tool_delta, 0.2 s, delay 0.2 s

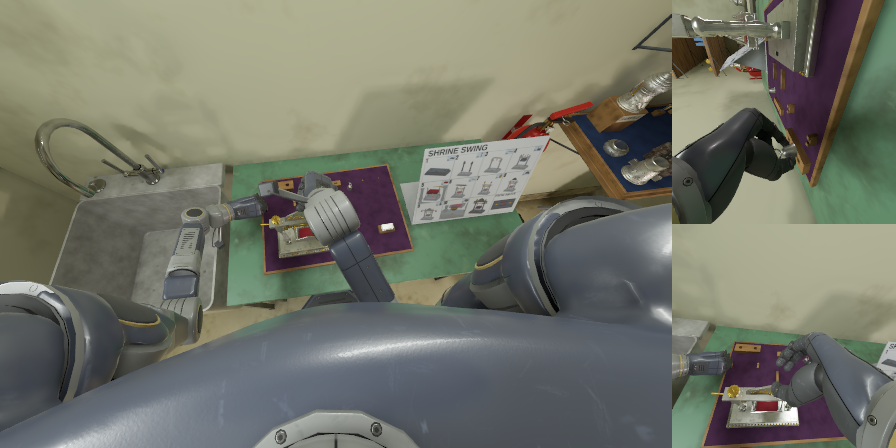R -84 494 271, -42 90 8, 19 -1 98, 24, tips 15 27 124, 24 66 125, 6 67 126, -10 41 66, -21 38 59. L -285 748 399, 5 65 76, -100 2 5, 6, tips 15 -31 124, 16 -60 126, 6 -44 65, -9 -41 58, -21 -39 53. Base. Head -9 67. Camera 825, 0 92 38, 100 0 0

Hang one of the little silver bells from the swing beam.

R500500500500500500499t500500500i500501500m500500500r500500500l501500499 L505503426527501521494t501491498i501509497m500500498r499499499l500499499 B500500500 E500500
